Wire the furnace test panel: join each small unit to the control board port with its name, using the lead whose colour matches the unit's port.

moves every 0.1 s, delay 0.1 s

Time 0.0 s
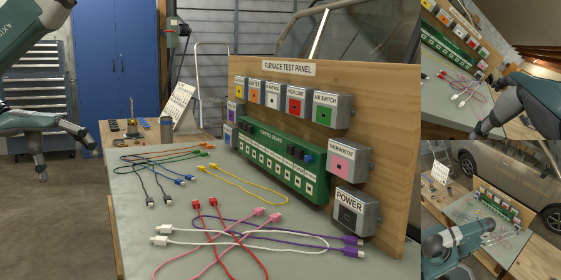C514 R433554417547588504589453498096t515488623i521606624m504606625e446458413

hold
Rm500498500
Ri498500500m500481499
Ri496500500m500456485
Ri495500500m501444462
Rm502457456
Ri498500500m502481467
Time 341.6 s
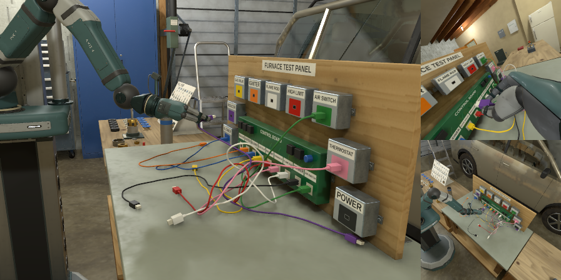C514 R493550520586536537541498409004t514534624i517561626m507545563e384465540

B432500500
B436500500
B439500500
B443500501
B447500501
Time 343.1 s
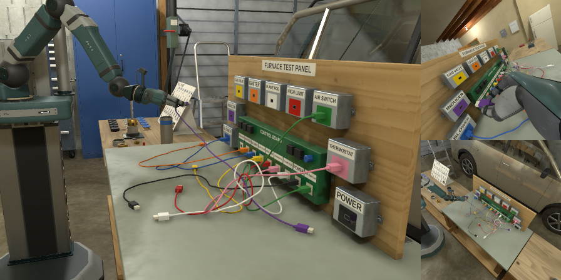C514 R473550580585536538541498409004t515534624i517561626m507545563e364465600

hold
hold
hold
R500506494500501500500
R500514485500502500500
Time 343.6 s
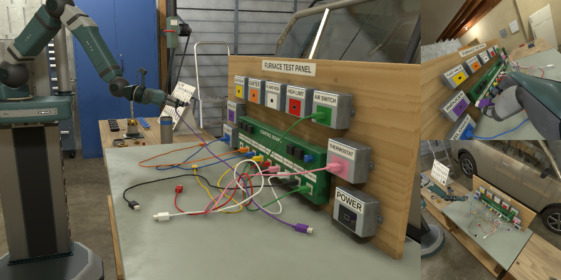C514 R474551579586536537540498409004t515534624i517561626m507545563e365465599

R500525474500504499500
R500533465500506499500
R500541457500507499500
R503544454499507499500
R511539462499505499500
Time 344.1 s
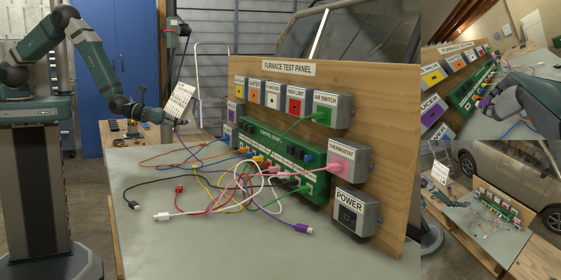C514 R475569561589535528531498405004t515534624i517561626m507545563e374480590

R522531474t504518494i501483494
R537519490500499500500
R549510503500497500500
R553505510500496500500
R549505512500496500500
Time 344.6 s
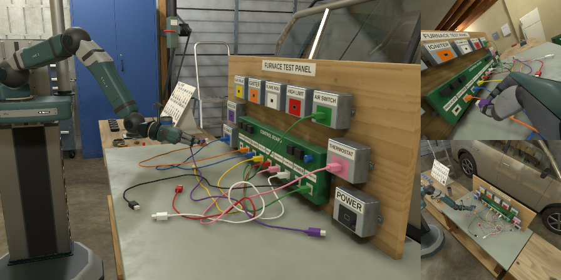C514 R495579557589534530533497406004t517534624i515561626m507545563e383499588

R541507510500497500500
R533509507500498500500
R526511504500498500500
R521510503
R514507502t501517494
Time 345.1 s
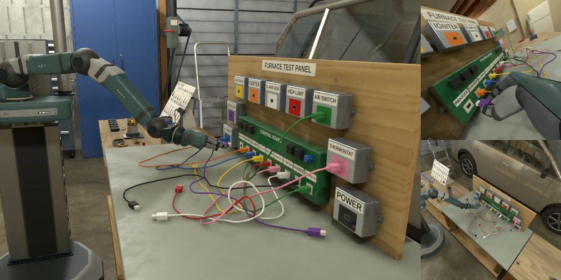C514 R510584560588535534537497407004t517534624i515561626m507545563e387513590

R507503501
R503501500
R502501500
R502501500
Rt500517494
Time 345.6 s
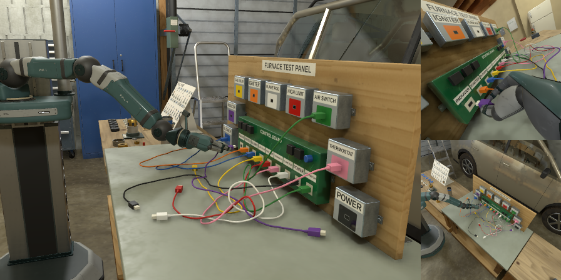C514 R514586561587535534537497407004t517534624i515561626m507545563e388520590

hold
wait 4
R500500501500500500500
hold
hold
hold
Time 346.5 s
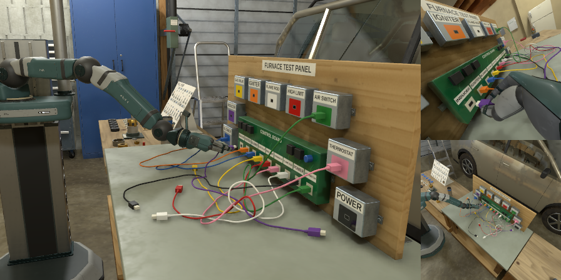C514 R514586561587535534537497407004t516534624i515561626m507545563e388520590

R502499502
R505499503
R508500504501499500500t500517493i503482493
R509500504
R507500503
R504499501
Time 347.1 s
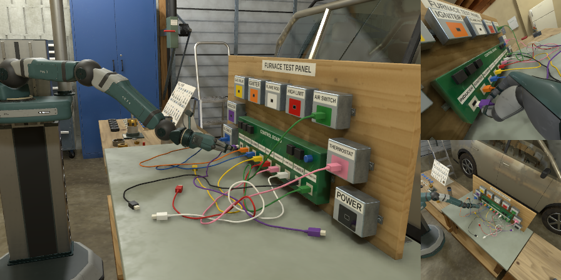C514 R517586563587534536538498408004t514534624i515561625m507545563e388525591

R503499501
R504500501
R504500502
R503499501500500500500
hold
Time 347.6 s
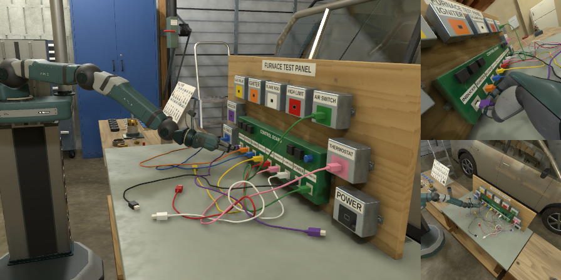C514 R519586563587534536539498408004t514534624i515561625m507545563e388527592

R501500500
hold
hold
R498500500
R496500499
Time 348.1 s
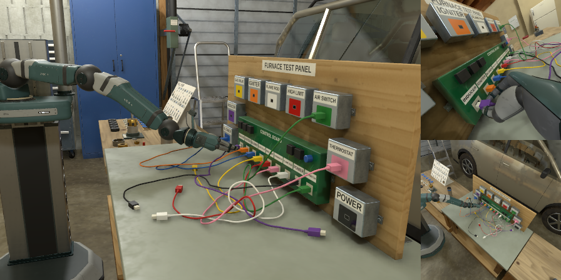C514 R520585563587534536539498408004t513534623i515561625m507545563e388527592

R496499498
R498498497
R501498499
R502500500
R503500501
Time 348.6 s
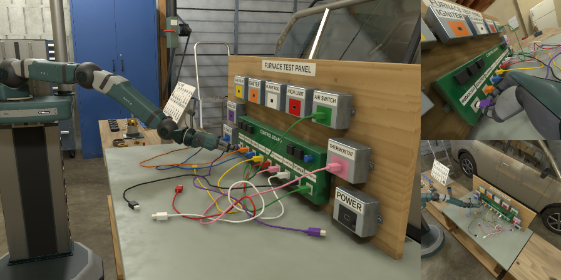C514 R519585563587534536539498408004t513534623i515561625m507545563e388526591

R503500501t504517495i503483494
hold
hold
hold
hold
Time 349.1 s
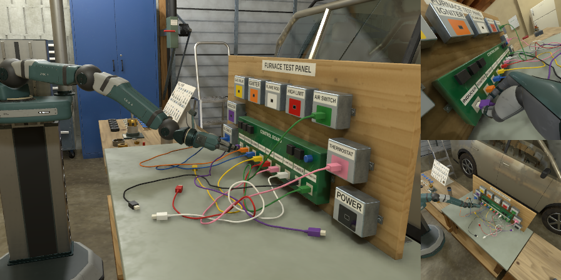C514 R520585563587534536539498408004t514534624i516561625m507545563e388528592

R502499500
R503498500
R503498501
R503497502
R503498502
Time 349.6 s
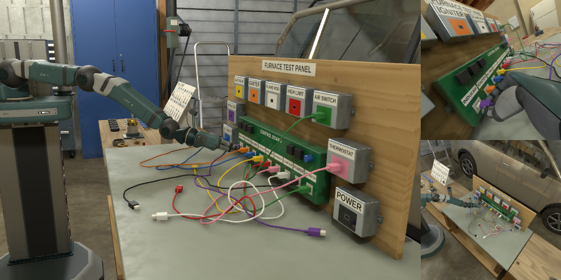C514 R520585563587535536539499408004t513534624i516561625m507545563e388528592

R504498503
hold
R503499505500499500500
R503499506t506517494
R503499507
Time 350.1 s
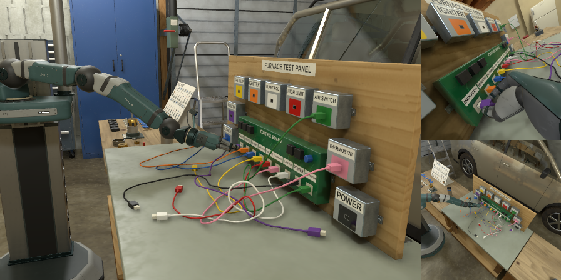C514 R520585563586535536539499408003t513535624i515562625m507545563e388528592

R503499507
R504499507
hold
hold
R503499509t504519493i504476491
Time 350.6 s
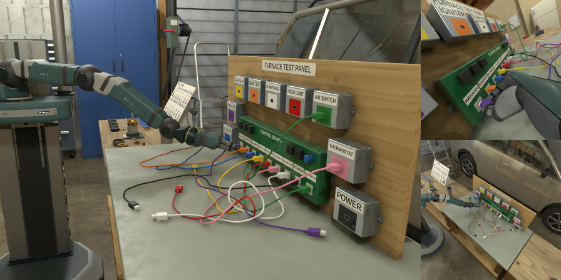C514 R520585564586535536539499408003t514536623i515563626m507545563e388528592

R502499511500499499500t505531484i507464481m500500501
Rt506538479i509458475
Rt506538478i510457474
R503499510i509458475m500500499
hold
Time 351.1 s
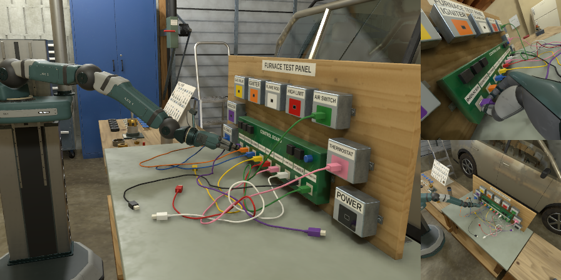C514 R520584565587534537539499408002t516537623i515563625m507545564e388527592

R505500511499498500500t505537479
R506500512
R506500513
R507500513
R508500514
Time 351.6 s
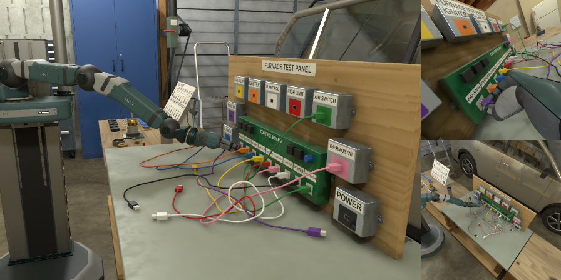C514 R521585565586534537540498408001t515538623i515564625m507545563e388528593

R509500515500498500500
R509500515
R509501514
R507501514
R508502515
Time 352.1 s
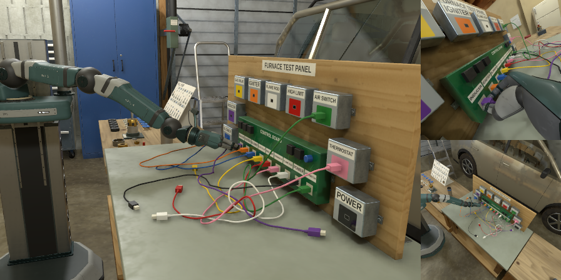C514 R522584566586534537540498409001t515540622i515566626m507545563e388531593

R508502513
R509502511
R510500511
R510499512
R509499513
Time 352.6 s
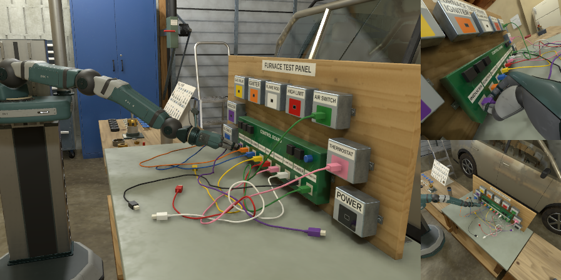C514 R522584566586535537540498409001t515539622i515565625m507545563e388532593

R509499515
R509501516
R509502515
R507501511
R504501509500499500500
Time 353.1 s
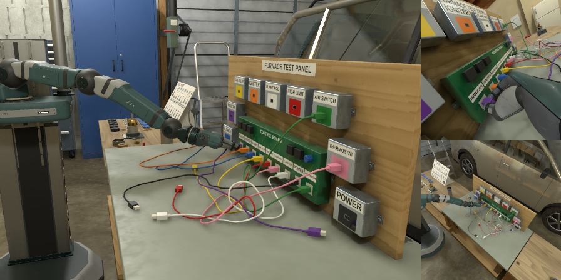C514 R522584566586534537540498409000t514540622i515566625m507545563e388531593

R502500506
R499499503500500500500
R499499503
hold
R500499504
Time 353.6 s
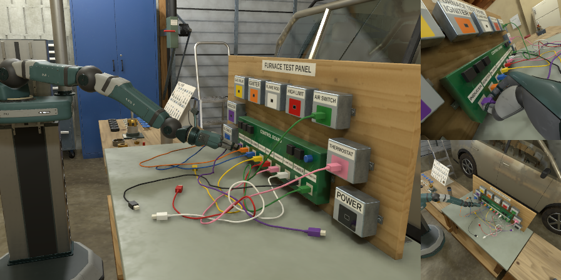C514 R522584566586534537540499408000t515540622i515566625m507545563e389529593

R500499503
Rt504527486i507464484
Rt501510497i502487497
Rt500499500i500501500
R497496502t500498500i500504500
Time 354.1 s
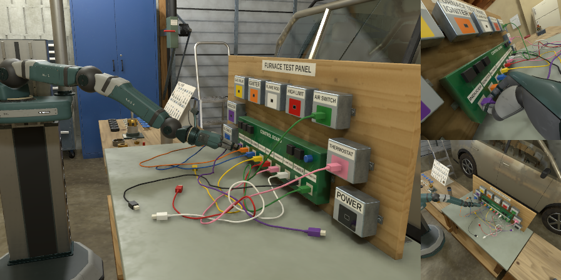C514 R522584566586534537540498408003t515538623i515567626m507545562e388529593

R494492502t500496500i500505500
R486486501500500500500t500489500i500504499m500499505
R479481500500501500500t500488501i501504499m500498507
R478482501t500490501m500498507
R482486502i500498500m499500506
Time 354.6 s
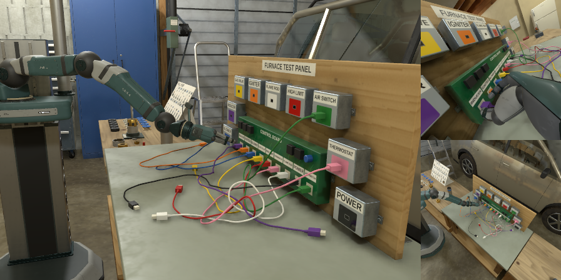C514 R514577566587534536539498408017t515526623i515574625m507543569e387512592

R489492502m499501505
R496497501
Ri500498500
hold
Rm500500501
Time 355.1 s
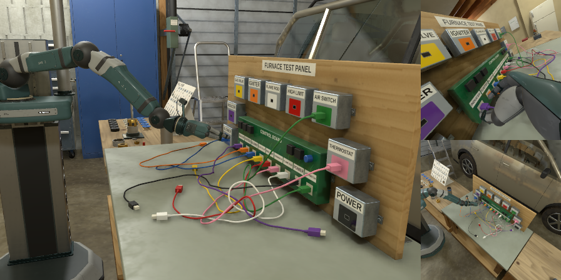C514 R511576566587534536539498408018t515524624i515571625m506543573e386507592

hold
R499500498497499502500
R496499495492498505500
R491498491484496511500
R486498486475492519500
R483498481467488525500
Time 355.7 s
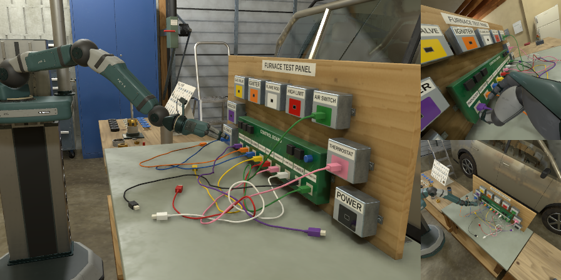C514 R509576563580550533544488411017t515524624i515570625m506543574e385502591

R481499478463483528500
R480500478462479531500
R480500477463476531500
R480501477465473531500
R480503478468470530500
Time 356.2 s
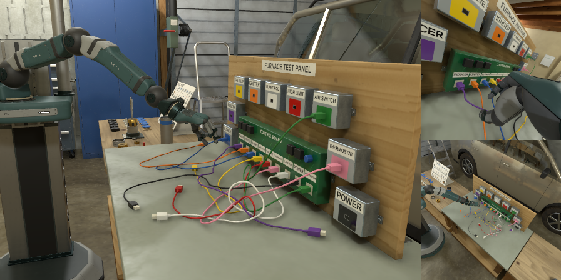C514 R497578551534594503581472449017t515524624i515570625m506543574e381495587

R481506479472471528500
R483510482477473523500
R487512488485480517500
R493510493492488509500
R497508496496495504500
